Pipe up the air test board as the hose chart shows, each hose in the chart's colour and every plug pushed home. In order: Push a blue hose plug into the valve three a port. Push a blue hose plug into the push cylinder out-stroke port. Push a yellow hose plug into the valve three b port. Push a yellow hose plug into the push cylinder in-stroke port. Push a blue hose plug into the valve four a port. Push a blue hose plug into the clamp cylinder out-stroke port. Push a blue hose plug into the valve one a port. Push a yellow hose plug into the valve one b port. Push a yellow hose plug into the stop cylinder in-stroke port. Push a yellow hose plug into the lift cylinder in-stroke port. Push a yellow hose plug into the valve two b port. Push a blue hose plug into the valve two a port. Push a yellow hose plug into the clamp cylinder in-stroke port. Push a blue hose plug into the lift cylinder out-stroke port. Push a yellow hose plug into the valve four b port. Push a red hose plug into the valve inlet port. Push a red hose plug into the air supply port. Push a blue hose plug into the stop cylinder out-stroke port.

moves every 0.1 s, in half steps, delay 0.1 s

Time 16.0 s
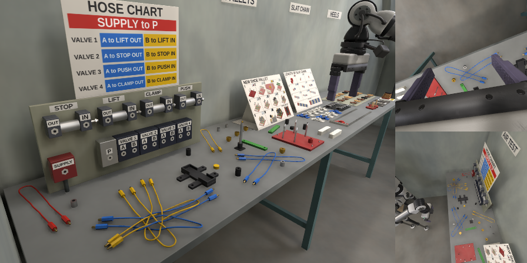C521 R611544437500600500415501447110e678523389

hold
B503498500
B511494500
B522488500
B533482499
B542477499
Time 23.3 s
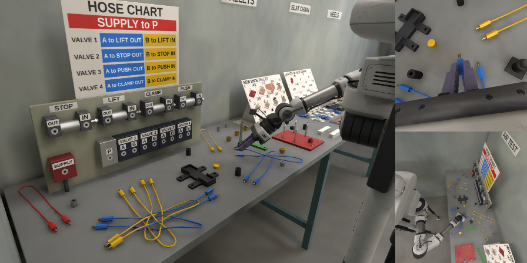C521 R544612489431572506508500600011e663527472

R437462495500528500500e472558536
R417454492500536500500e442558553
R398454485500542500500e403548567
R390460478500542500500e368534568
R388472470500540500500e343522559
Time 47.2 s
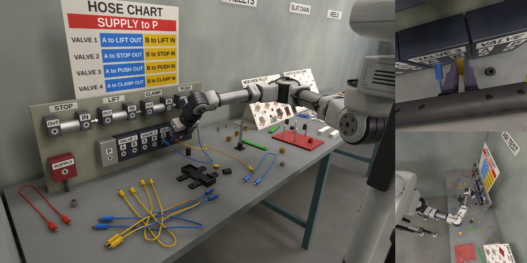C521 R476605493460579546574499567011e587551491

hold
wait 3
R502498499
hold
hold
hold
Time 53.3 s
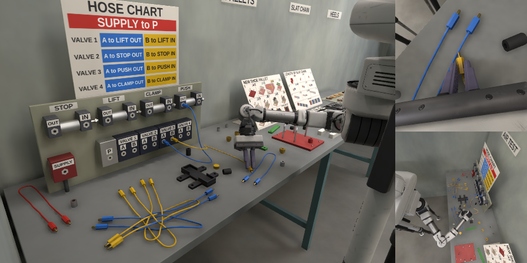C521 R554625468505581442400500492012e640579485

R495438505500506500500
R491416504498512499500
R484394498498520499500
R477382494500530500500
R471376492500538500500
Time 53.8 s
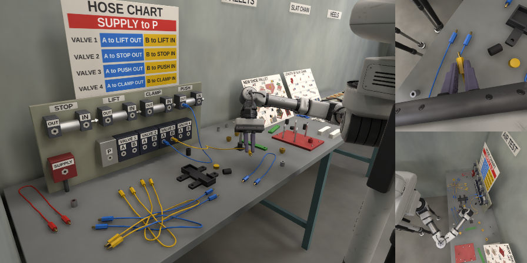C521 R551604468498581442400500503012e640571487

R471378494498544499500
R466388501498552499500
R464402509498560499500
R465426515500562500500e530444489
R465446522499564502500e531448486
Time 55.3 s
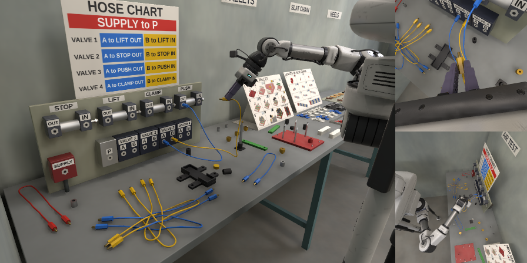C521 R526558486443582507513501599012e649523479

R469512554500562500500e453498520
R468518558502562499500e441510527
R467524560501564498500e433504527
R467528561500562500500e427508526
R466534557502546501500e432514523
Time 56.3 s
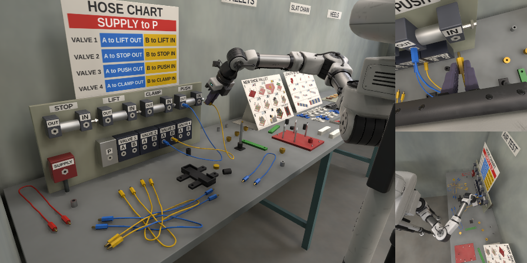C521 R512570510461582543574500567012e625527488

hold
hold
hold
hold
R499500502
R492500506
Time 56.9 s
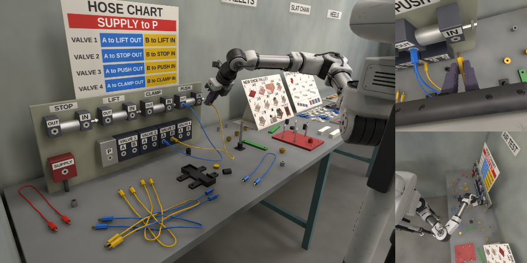C521 R511570510461581543574500568012e624527489

R486502513500502500500
R483502518
R483500518500502500500
R486500515
R489500511
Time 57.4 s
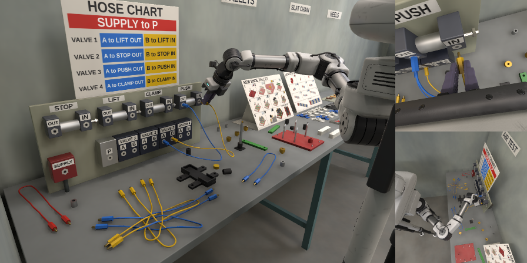C521 R508570514461582543574500567012e621528489

R491500510
R491500510
R489502511501500502500
R485504517505500504500
R483504518505500504500
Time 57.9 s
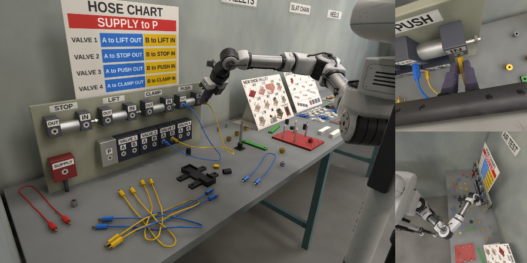C521 R506570516461582543575500567012e618528490

R482504520505500505500
R482504520
R488504513
R494502507500500500500
R502498501497500497500
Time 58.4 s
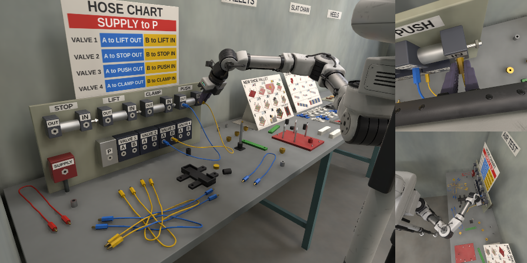C521 R505570518461581544575500567012e617529490

R502498499
hold
hold
R501498498500500500515
hold
hold
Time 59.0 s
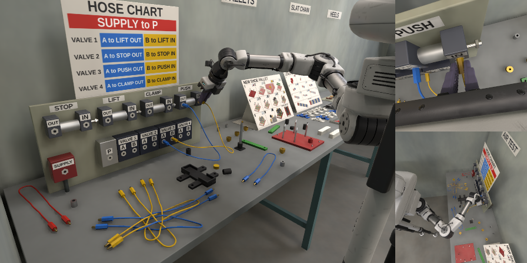C521 R505570518462582543574500567012e617528490

hold
hold
hold
hold
hold
R506488493
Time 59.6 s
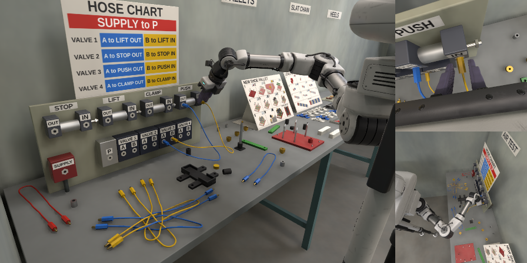C521 R505570517462582543574500567027e617528490

R514474485
R526454472500498500500
R536444458500492500500
R546462438499474502500
R551492425501456504500
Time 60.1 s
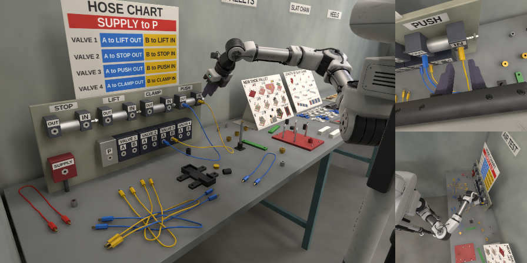C521 R511560510459582541571500570027e622524488

R553520421500444506500
R549538420500440506500
R549546420500438506500
R551548420500438508500
R553550421500438508500
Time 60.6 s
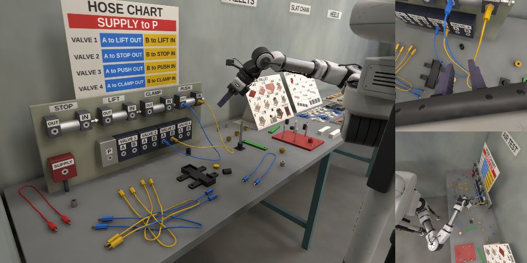C521 R524567489440579516528501596027e645537485

R554556422500436506500
R558564424500436506500
R561572427498438508500
R564582430498438508500
R565588435496440505500
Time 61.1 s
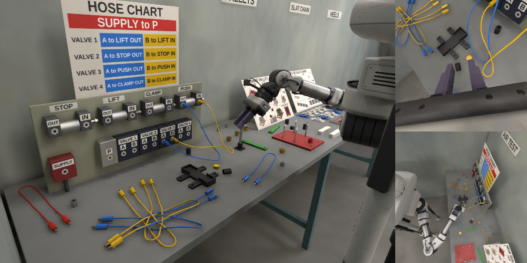C521 R539583470436574481473501596027e661564478

R566596441496442505500
R566598447496446505500
R563594453497450503500
R557584459498456501500
R543564470498466501500
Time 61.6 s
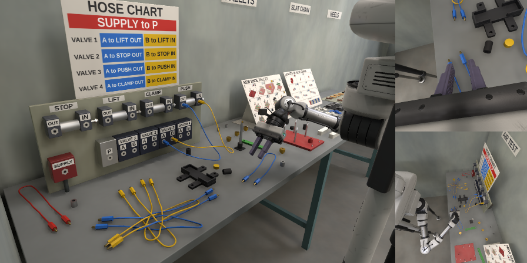C521 R556608455449571451431500572027e670587464

R528540483498478501500
R513518491
R505506497
hold
hold
R494512492502498499500
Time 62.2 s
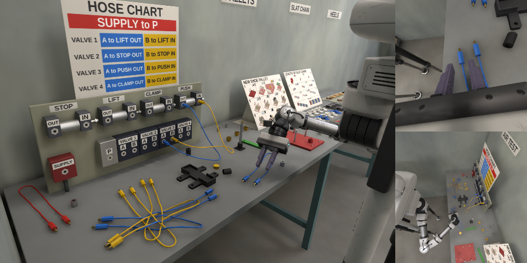C521 R561615452455570444422500562027e672592459

R488524482503498497500
R484534475503498497500
R481536472
R482532474502500499500
R486526482e490518497
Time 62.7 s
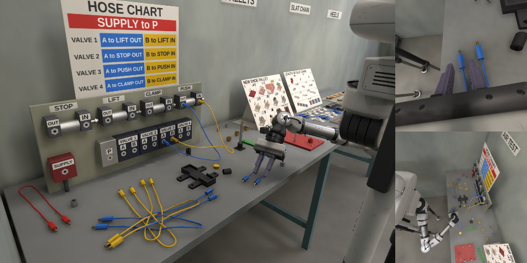C521 R558621447458572444421500561027e669594460

R492514490
hold
hold
R499500502500500500473
hold
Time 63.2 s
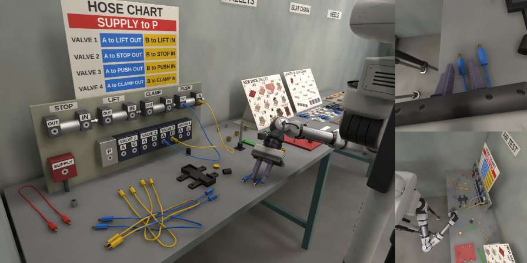C521 R556625445458572445421500561027e668596460

R500500500
hold
hold
hold
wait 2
R501486502
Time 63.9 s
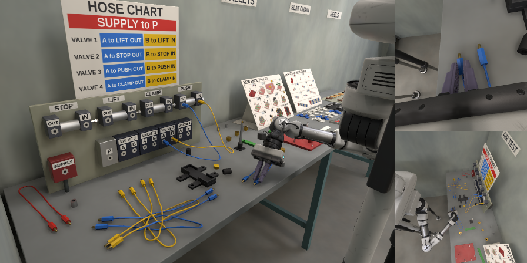C521 R556625445458572445421500561011e668596460

R502468507
R496444515500506500500
R486426527500512500500
R469414545500524500500
R453408560499534502500
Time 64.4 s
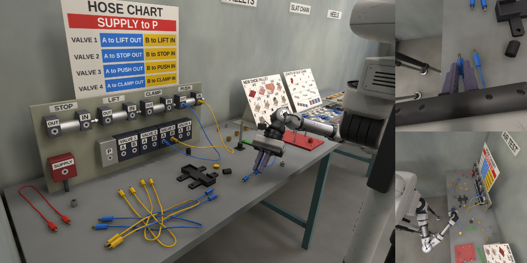C521 R554612449455573448425500566011e667589466

R439408566499544502500
R428412566499550502500
R422424560499556502500
R417438554499560502500e461442543
R415454545500562500500e457440544
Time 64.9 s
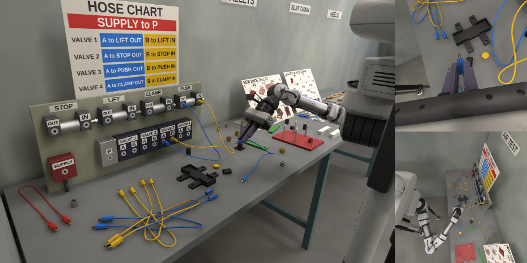C521 R539591464439572468454500589011e660577476

R416466542500564500500e449436544
R419478538501564502500e435438540
R422488537501564502500e423448539
R422502537500564500500e408458539
R423518539500564500500e395476536
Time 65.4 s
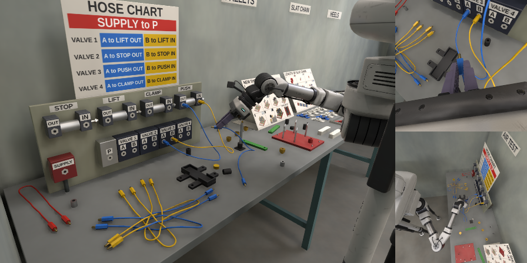C521 R518583475431572506509500600011e645561487

R425536540502562501500
R429552539502562501500
R431560539502560501500
R437562541502554499500
R449558542502538499500
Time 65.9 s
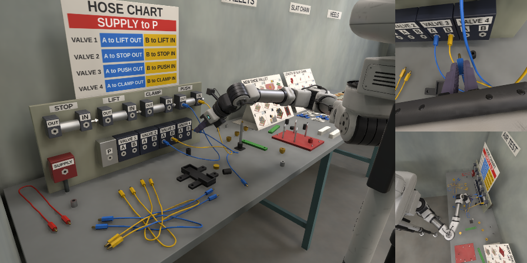C521 R499592485444572541560501580011e615560494

R461550543502522501500
R474540536
R484528529500502500500
R492514514
R498506506
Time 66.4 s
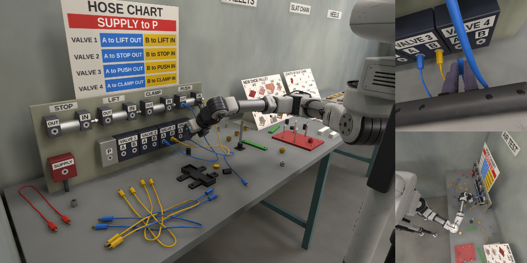C521 R489604495453571551574500568011e603565493

hold
hold
hold
hold
hold
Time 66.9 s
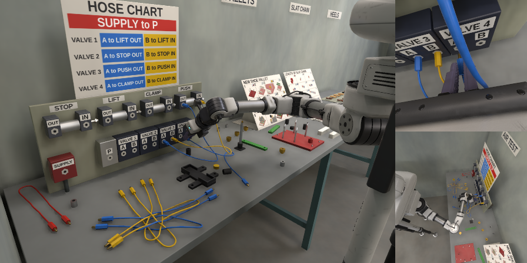C521 R489605496453572551574500568011e603565493

hold
R494500507500502500500
R489500511501504498500
R489500511
R493500511
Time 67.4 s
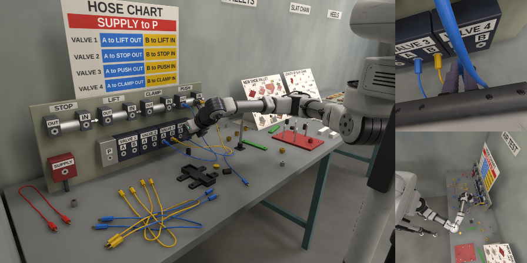C521 R488605497454572552575500567011e601565493

R494500509
R491500510
R489502511501500502500
R485502517503500505500
R483504518
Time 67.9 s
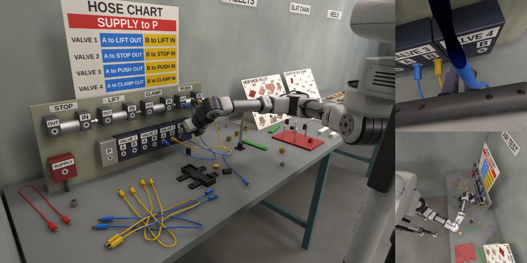C521 R486605499454572552575499566011e600565492

R482504520503500503500
R482504520
hold
R494500507501500502500
R502498499498500499500
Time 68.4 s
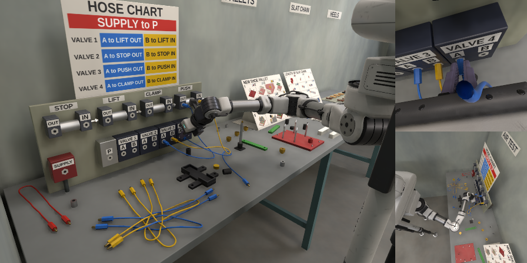C521 R485605500454571553575499566011e599565492

R503498497
hold
hold
R503498497498500499516
hold
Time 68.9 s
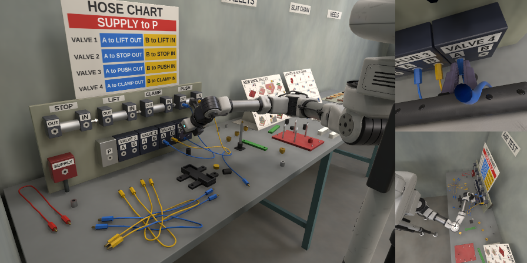C521 R485605500454572552575500566011e599565492

R503498497
hold
hold
hold
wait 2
R506488491
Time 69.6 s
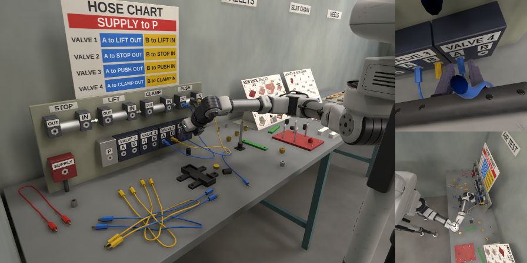C521 R485605500454572552575500566027e599565492

R517472482
R532450467
R542436451500498500500
R549432441501488498500
R553438436501476498509e552462506
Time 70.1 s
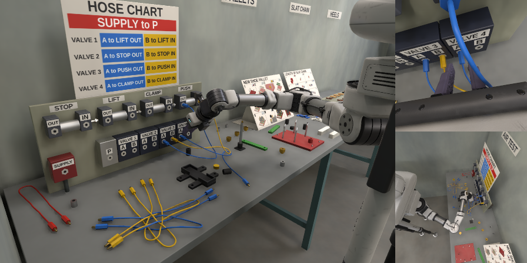C521 R491595493454572551575500567027e603561493

R551456435499458498500e572478501
R547474434499444498500
R540486438498436499500
R537500442499432498500
R535502447497432497500
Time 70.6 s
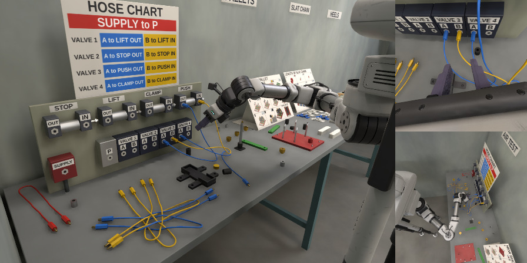C521 R503585476439573530544499590036e621558493

R537502446496432499500
R539502446498434499500
R541502447500434500500
R542508451501432498500e528536489
R545518456499432498500
